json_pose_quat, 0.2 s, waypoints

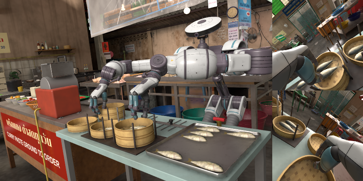R 833 -364 68, -1 0 -100, 100 -1 -1, 18, tips 22 39 154, 30 77 154, 6 77 154. L 936 85 124, 16 7 -98, -99 2 -16, 20, tips 22 -30 153, 23 -87 155, 9 -54 92. Base. Camera 1598 749 379, -69 -71 -15, -70 71 -11
{"right": {"position": [0.833, -0.364, 0.068], "rotation": [0.003, -0.709, -0.705, 0.002], "gripper": 0.018, "thumb": [0.022, 0.039, 0.154], "index": [0.030, 0.077, 0.154], "middle": [0.006, 0.077, 0.154]}, "left": {"position": [0.936, 0.085, 0.124], "rotation": [0.080, -0.699, 0.710, -0.033], "gripper": 0.020, "thumb": [0.022, -0.030, 0.153], "index": [0.023, -0.087, 0.155], "middle": [0.009, -0.054, 0.092]}, "base": [0.000, 0.000, 0.000]}

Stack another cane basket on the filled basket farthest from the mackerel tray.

{"right": {"position": [0.833, -0.364, 0.069]}, "left": {"position": [0.936, 0.081, 0.133], "rotation": [0.079, -0.699, 0.710, -0.031], "gripper": 0.015, "thumb": [0.021, -0.033, 0.153], "index": [0.023, -0.082, 0.155], "middle": [0.009, -0.055, 0.093]}}
